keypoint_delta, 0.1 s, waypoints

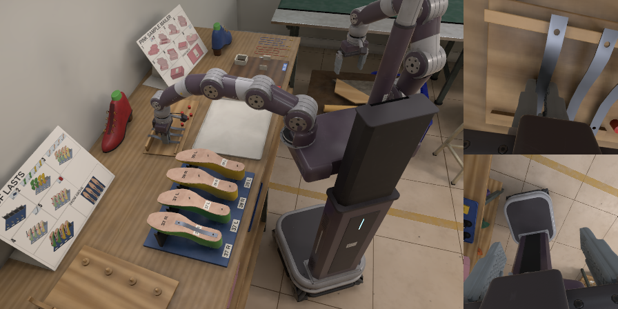R 454 836 1206, 0 100 0, 97 0 25, 94. L -339 1065 1044, -8 100 0, 17 1 99, 13. Base. Camera 1946, -3 75 66, 100 4 0

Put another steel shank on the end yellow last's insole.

R500500500500500500500500500 L505464495498500489502501515
